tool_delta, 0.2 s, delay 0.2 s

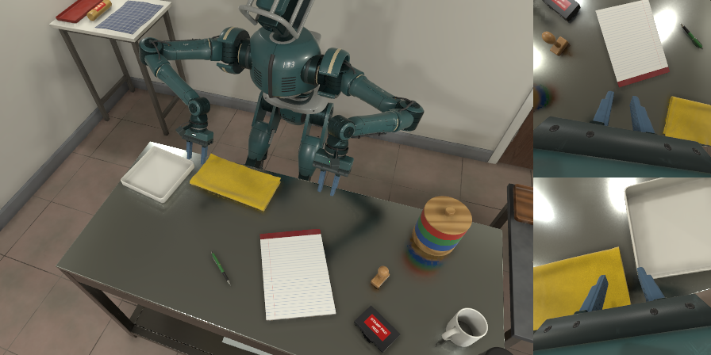R -320 1082 978, -18 91 -38, -90 0 44, 52. L 145 962 721, -17 92 -37, -91 0 42, 30. Base. Camera 1162, -4 78 63, 100 5 0

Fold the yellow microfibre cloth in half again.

R492491516500500500490 L500500500500500500500 B500500500
